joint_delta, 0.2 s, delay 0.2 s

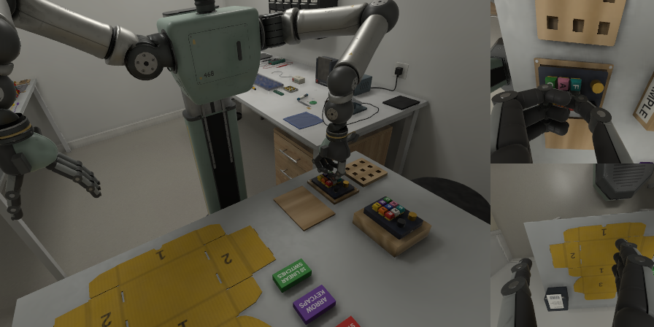R joints -8 126 -1 105 -70 32 23, 420 -525 262, 0 0 -100, 0 100 0, 126, tips 0 -75 145, 23 74 147, 0 74 147, -23 74 147. L joints 99 37 -116 110 -67 -1 -17, 481 181 41, 2 0 -100, 100 2 2, 0, tips 0 -8 136, 23 -11 108, 0 -11 108, -23 -11 108. Torso joints 714. Base. Camera 998 -339 603, -76 33 -56, 46 88 -10

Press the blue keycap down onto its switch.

R501499499501501498501500 L521506500528490516519500t500512513i500500501m500500500r500500500 T502 B500500500
